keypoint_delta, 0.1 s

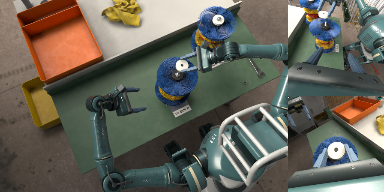R 179 948 441, -82 57 -3, -3 0 100, 53. L -19 938 273, 77 58 25, 31 0 -95, 79. Base. Camera 1279, 0 96 29, 100 0 0

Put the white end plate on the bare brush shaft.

R489506483501501505500501485 L500500500 B500500500
